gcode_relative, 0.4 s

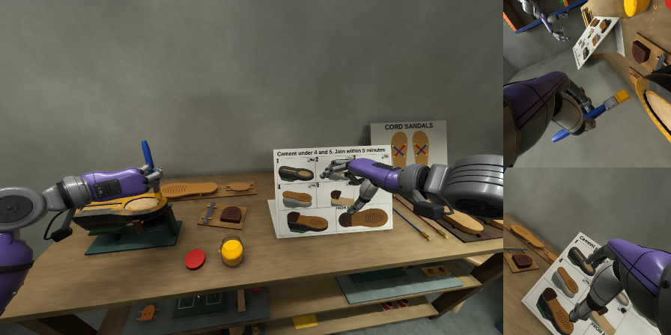R 489 -270 230, 37 22 -90, 87 26 42, 90, tips 15 -6 124, 24 100 126, 6 99 125, -10 40 66. L 597 215 252, 96 -15 -23, 14 99 -5, 10, tips 14 -33 124, 23 -58 125, 6 -58 125, -10 -44 55. Base. Camera 185 -11 506, 85 -10 -52, -12 -99 0

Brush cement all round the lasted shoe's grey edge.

T1 G91 G1 X0.0 Y0.0 Z0.0 A0.0 B0.0 C0.0 S90.0
T2 G91 G1 X-8.2 Y4.6 Z-16.0 A0.5 B0.0 C-0.5 S0.0
T2 M100 (thumb) 1.4 0.4 0.2
